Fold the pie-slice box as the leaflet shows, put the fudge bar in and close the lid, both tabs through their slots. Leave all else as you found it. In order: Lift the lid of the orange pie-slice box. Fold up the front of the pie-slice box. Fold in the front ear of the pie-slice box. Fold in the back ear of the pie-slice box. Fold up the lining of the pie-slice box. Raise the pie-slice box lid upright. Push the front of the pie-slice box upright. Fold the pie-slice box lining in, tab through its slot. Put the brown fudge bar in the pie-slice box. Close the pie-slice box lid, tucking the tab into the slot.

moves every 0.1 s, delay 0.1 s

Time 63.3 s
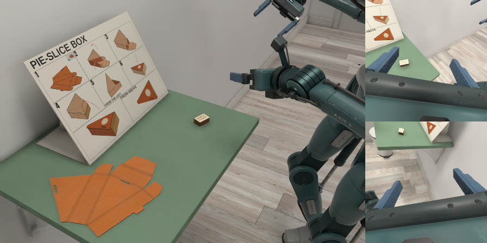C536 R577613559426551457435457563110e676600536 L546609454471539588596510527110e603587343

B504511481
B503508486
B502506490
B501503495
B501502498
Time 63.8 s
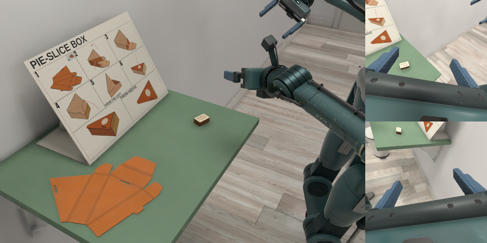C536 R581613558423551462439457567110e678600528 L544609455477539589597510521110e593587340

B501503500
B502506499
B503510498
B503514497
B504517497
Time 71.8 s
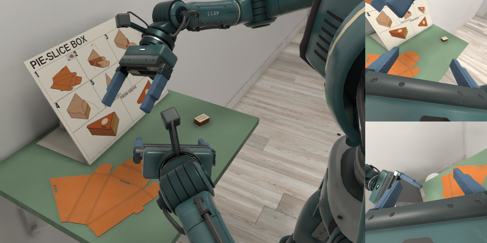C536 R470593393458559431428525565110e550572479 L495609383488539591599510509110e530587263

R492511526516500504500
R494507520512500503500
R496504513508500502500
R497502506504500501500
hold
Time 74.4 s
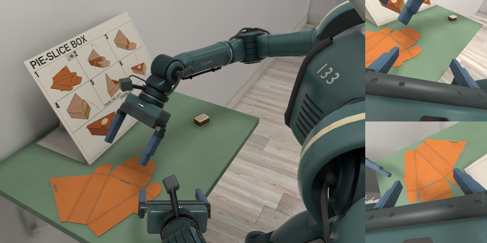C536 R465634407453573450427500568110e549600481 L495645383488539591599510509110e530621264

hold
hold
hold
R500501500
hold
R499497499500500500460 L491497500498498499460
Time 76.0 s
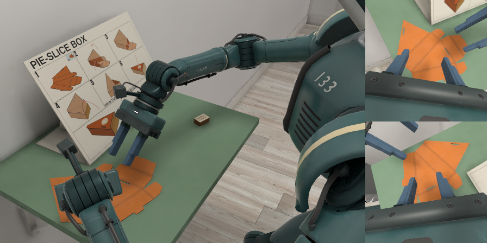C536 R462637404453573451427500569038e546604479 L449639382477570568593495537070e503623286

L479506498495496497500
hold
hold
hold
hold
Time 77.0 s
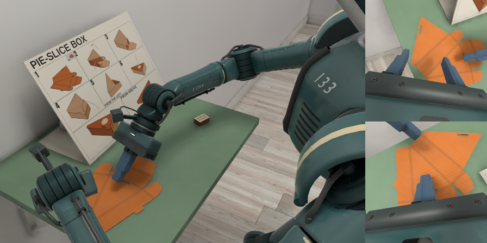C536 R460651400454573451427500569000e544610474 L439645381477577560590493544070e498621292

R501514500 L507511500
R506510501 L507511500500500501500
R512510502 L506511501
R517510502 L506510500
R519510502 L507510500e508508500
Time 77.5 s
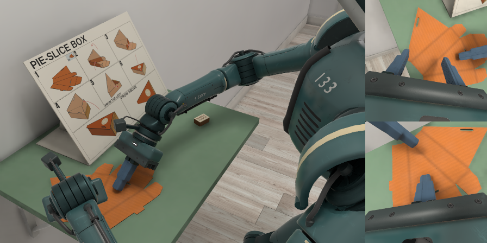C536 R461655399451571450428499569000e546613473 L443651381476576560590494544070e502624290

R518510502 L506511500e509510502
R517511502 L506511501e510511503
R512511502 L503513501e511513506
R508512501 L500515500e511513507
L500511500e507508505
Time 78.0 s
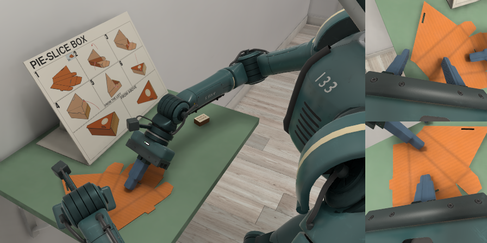C536 R467655400450571450428498569000e551614477 L447657382476576560590494543070e507629292

hold
hold
hold
L501507503499501498500
L502504506498502498500
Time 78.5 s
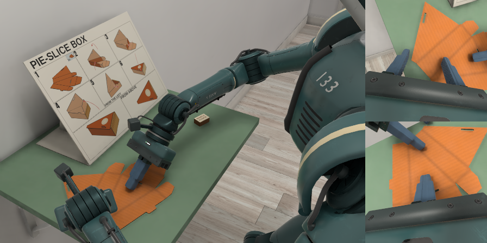C536 R467655400450571450428498569000e551614477 L447657382474575560590496543070e508631292

L504503507
R504512500 L505502507e503506507
L503500505e505507508
L502497503e503505507
L502495502e502504506
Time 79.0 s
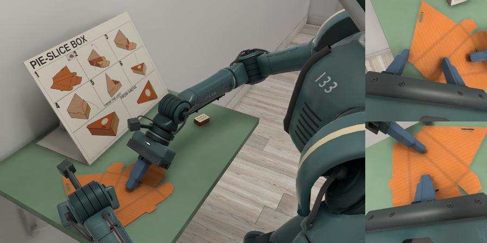C536 R467655400450571450428498569000e551614477 L448657383475577559590496543071e509633295

L503494502e502504506
L504493502500502499500e501503506
L505491501500503499500e500501505
L506490501500504499500e498499502
L507490500499505499500
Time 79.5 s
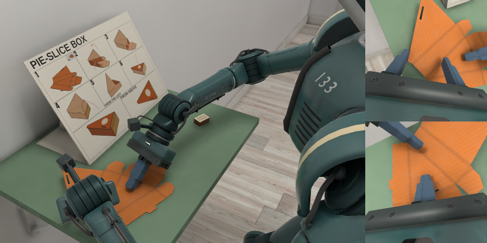C536 R467655400451571450428498569000e551614477 L449653383477577559591496541071e510634298

L509489499499507498500
L511488499499509498500
L514488498499511499500
L516490497499513499500
L517492496499515498500
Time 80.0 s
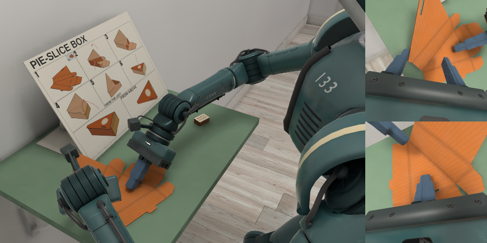C536 R468655400451571450428498569000e551614477 L453646381486579560596496527071e507632296

L517494495499516498500
L516496494498517499500
L515498493498518499500
L513500493499517499500
L510499494499515499500
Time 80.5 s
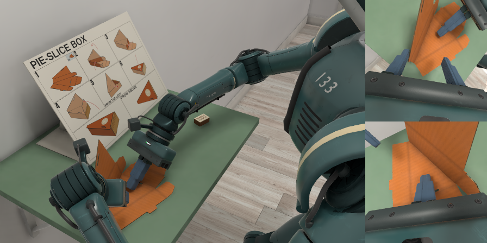C536 R468655400451571450428498569000e551614477 L462644378505581559600495497070e505628293

L504494494499510499500e492490495
R503510501 L499490496499506500460e490488496
R500501500 L495493505499509502460
R499492499501501498540 L494501516499514504460
R508486496500502500540 L494508522499516504460
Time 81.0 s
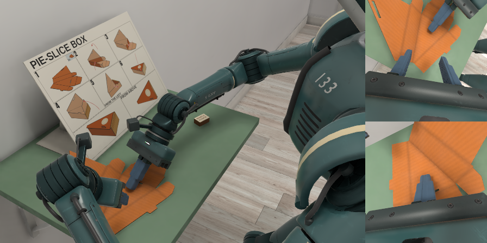C536 R467655400452573451428499569000e550613477 L463641377516582555597497477055e500624293

R520487492501501500540 L497513524499516504460
R525496489503502500537 L504523527498514503460
R525503487504503500500 L509532528498511502500
R525506486505503500500 L508532520499506501500
R522508487505503501500 L505526511500503501500
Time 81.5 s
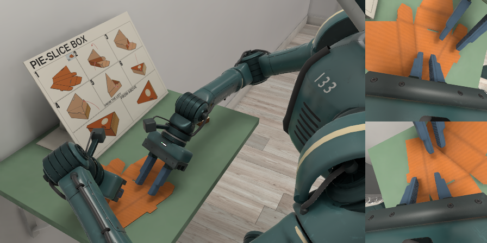C536 R478652394450575456431496572040e552615478 L464653391525584547588500453010e496624307

R513511492e502507496 L502520504
R505514497 L500515502500500500500
R500510500 L500515500
hold
hold
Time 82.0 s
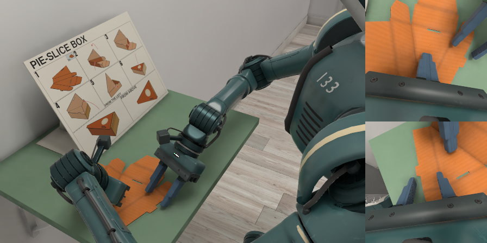C536 R484656391447575460433492574045e554618476 L465657393525584548587502451000e497626310

R497505505501499498500
R495504508
R494503510
R493503510
R494500507
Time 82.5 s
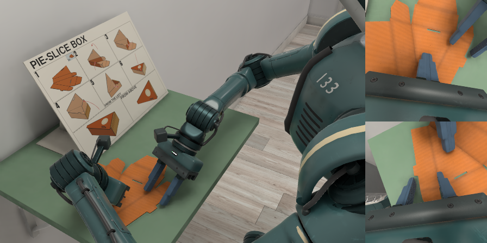C536 R483656393449576459432494573046e554617477 L465657393525584548587502451000e497626310

R496498505
R497495503
R496494503
R496493504
R495491504
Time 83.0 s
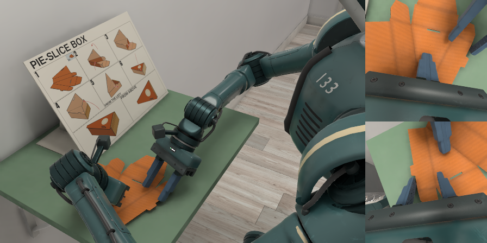C536 R482654394449576460432493573046e553616477 L464657393525584548587502451000e497626310

R494490505500500500500
R493489506
R491490508
R492492507
R492494507
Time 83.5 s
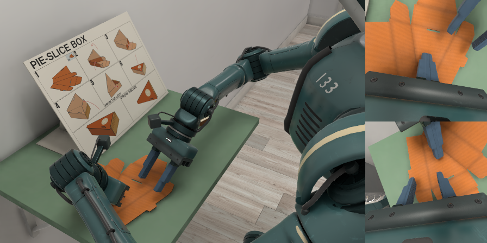C536 R479648397449576460432493573045e552613479 L464657393525584548587502451000e497626310

R492496508
R491498508
R492499508
R493500507
R494501505
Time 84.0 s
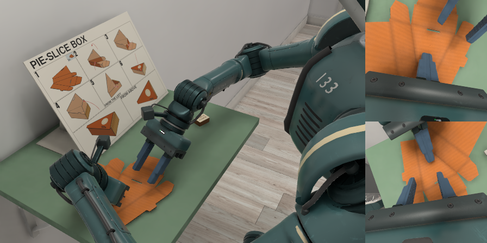C536 R476646401449576460432493573045e552610480 L464657393525584548587502451000e497626310

R496501503
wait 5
R498502500
hold
hold
hold
R508506490500499500500
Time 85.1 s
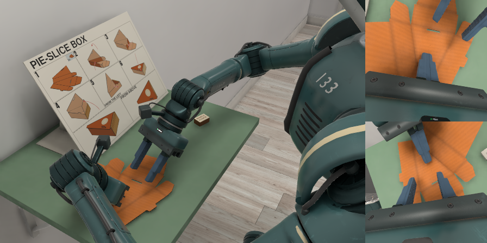C536 R474646402449576460432493573045e552610480 L464657393525584548587502451000e497626310

R518511480
R520517478
R515521482e502512492
R508520489
R502516497
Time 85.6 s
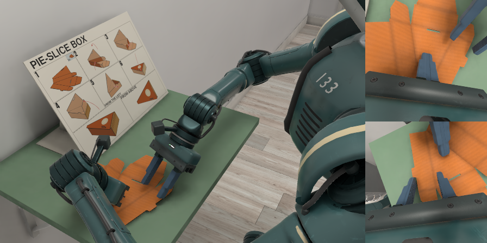C536 R482653393449576459431493572045e553615477 L464657393525584548587502451000e497626310

R500510501
hold
hold
R497506504
R495505507
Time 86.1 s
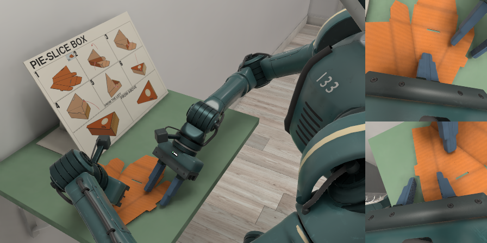C536 R483656392449575458431493572045e554617477 L464657393525584548587502451000e497626310

R494504509
R493504509
R494501507
R495499506
R496496503501500500500
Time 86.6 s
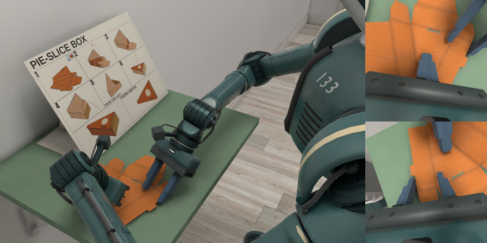C536 R482656394450576459431494572046e554616477 L464657393525584548587502451000e497626310

R496494503
R495493504
R495491505
R493490506
R492491507
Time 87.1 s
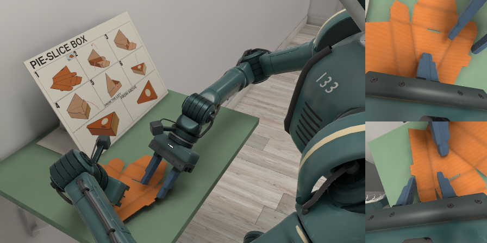C536 R481652395450576459431493572046e553614478 L464657393525584548587502451000e497626310

R491491509
R490492510
R490494510
R489496511
R489498511
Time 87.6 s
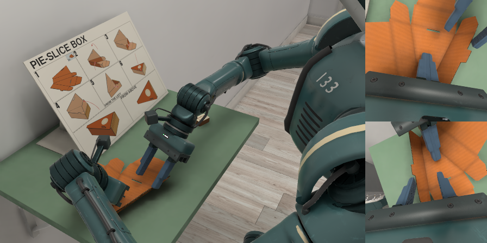C536 R478647398450576459431494572046e552611479 L464657393525584548587502451000e497626310

R490499510
R491501509
R492501508
hold
hold
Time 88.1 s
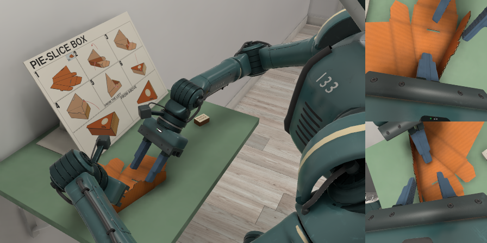C536 R474646402450576459431493572046e552609480 L464657393525584548587502451000e497626310

hold
R509503499
R519505497
R525509499499500498500
R525511502497500497500
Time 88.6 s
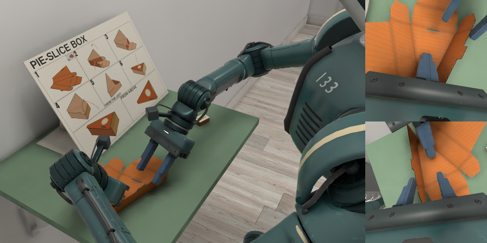C536 R480647401450576459431493572045e554610481 L464657393525584548587502451000e497626310

R522513506496500496500
R516512509497500497500
R501508512498500498500e508494508
R487503514
R478499513
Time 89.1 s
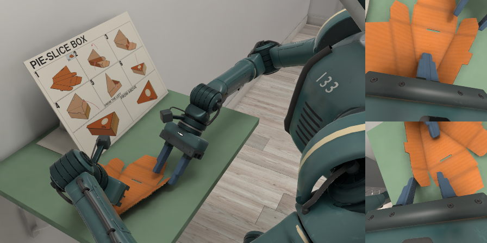C536 R487652406453576455431500572046e562611486 L464657393525584548587502451000e497626310

R475499508
R476499501
R478500496
R482501492
R486502490
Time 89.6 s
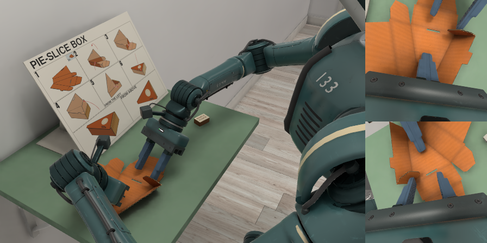C536 R475652407453576455431500572045e556609484 L464657393525584548587502451000e497626310

R490503491
R493503495
R492498506
R490493515500500500460
R492493523500500500460
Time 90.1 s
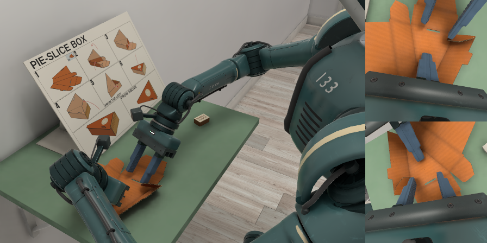C536 R470651406453576456431500573045e552610481 L464657393525584548587502451000e497626310

R494497529500499500460
R489499537500498500465
R482501544500496500500
R473504543500495499500
R467506535500496499500
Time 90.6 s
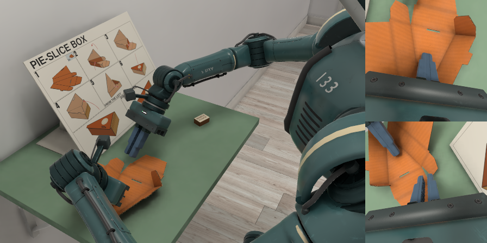C536 R464649425455576454428500570003e555605485 L464657393525584548587502451000e497626310

R468509515500496500500
R474512498500496500500
R484510487500499500500
R494507484501503500500
R506504485501507500500
